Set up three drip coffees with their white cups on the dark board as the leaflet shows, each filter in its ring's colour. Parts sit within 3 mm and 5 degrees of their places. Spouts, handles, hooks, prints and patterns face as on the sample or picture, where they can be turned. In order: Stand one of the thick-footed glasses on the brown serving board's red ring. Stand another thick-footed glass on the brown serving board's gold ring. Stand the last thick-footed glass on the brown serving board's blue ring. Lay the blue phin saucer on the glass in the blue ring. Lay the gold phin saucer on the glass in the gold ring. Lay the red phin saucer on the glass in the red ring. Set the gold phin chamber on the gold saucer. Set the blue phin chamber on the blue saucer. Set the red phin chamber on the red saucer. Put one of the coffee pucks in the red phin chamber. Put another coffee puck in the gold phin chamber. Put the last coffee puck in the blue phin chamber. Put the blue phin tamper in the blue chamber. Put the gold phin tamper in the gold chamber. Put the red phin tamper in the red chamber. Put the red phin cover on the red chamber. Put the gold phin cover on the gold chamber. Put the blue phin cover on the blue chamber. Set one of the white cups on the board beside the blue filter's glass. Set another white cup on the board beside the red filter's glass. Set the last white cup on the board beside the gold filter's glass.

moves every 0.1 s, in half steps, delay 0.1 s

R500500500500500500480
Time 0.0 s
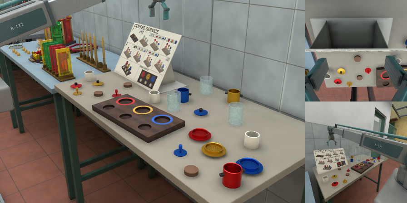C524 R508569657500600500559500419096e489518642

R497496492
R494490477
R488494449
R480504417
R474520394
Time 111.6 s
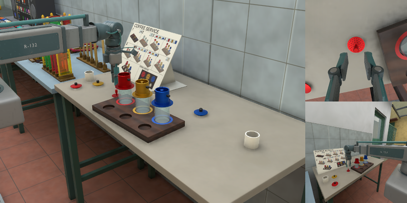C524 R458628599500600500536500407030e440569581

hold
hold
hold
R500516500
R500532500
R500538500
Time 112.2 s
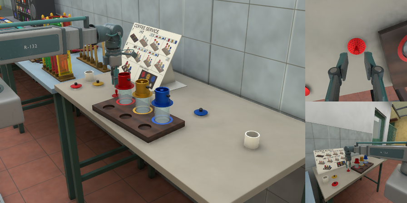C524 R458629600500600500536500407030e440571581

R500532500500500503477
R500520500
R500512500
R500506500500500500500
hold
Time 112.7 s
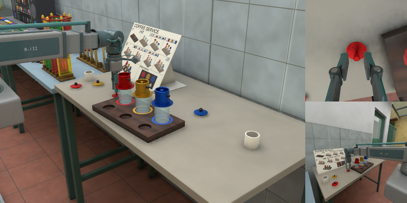C524 R458635600499600500536500407028e441576581

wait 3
R500500500500500500496
hold
hold
R500484500
R500464500
R501428496
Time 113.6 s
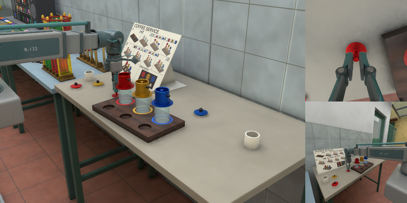C524 R458635600499600500536500407011e441576581

R503400491
R507374484
R511364474
R518362459
R526366442
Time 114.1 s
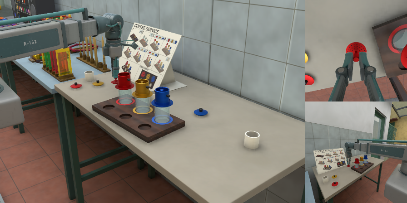C524 R458616598500600500536500407011e441560580

R534382422499500499500
R541400403
R546436392
R546470389
R538506412
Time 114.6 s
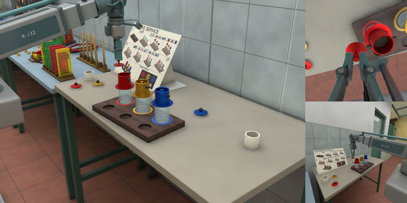C524 R465593582500600500536500407011e446541567

R524526440
R514526469
hold
hold
hold
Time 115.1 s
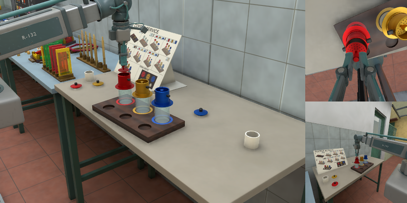C524 R470596570500600500536500407011e450543557

hold
R500516500
R500530500503500500500
R500542500
R500544500
R500540500
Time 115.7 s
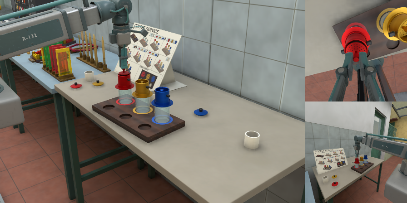C524 R470599570500600500536500407011e450546556

R500532500500500500510
hold
hold
hold
hold
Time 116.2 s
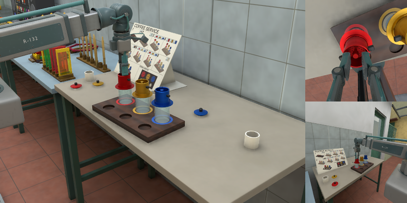C524 R470605570500600501536501407021e450551556

hold
R496484504
R486470512500500500511
R465464530
R443470550500498500500
R422488572500496500500
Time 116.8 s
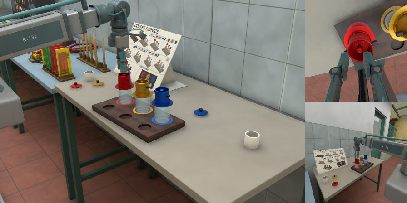C524 R467601573500600501537500407031e448548557

R407506585
R398526591500496500500
R397538592500496500500
R398548591500494500500
R401552591
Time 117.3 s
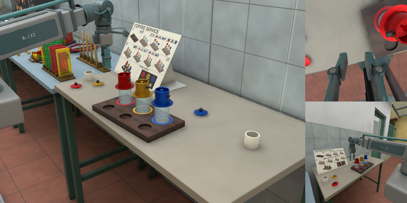C524 R449604590501600500539500408032e433550570

R401558588501494501500
R404560588
R402562587501494501500
R404562588
R404560588500494500500
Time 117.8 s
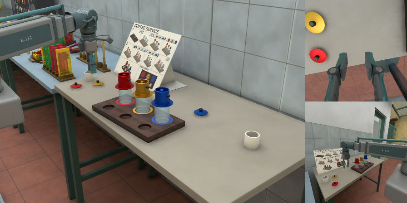C524 R429616607501600500542500409032e417559585

R404560588
R405558586500496500500
R408554581500496503500
R425544566
R446534548
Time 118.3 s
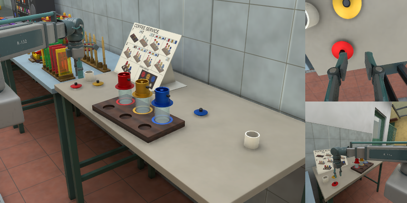C524 R410628625501600499545499411032e402568600

R468522527
hold
hold
hold
hold
R503512500
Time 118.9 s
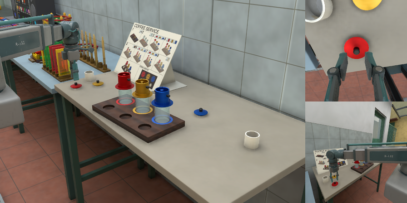C524 R405631630500600500546500411032e397572606

R503524500501500499500
R503534500
R500536500
R500530500
R500524500500500500476
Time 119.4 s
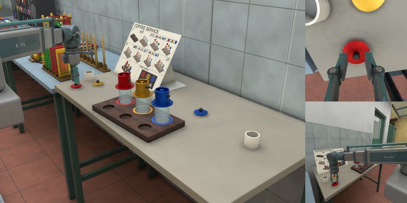C524 R405636630500600500546500411032e397576606

R500514500
R500508500
R500504500
hold
hold
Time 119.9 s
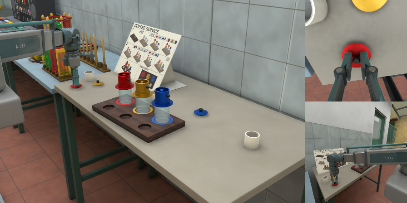C524 R405639630500600500546500411013e397579606

hold
hold
R500502500500500500494
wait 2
R501486499
R507468493
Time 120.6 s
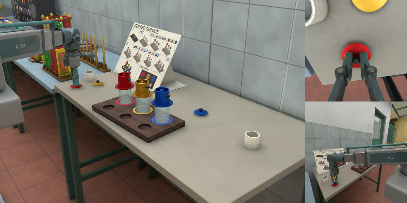C524 R405639630500600500546500411013e397579606

R526446476
R549430455
R571422435
R585422424
R593424415
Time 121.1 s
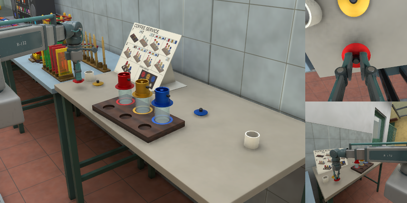C524 R411629624500600501546500411013e402570601

R596428412
R597430411
R597432411
R599432412
R599434412
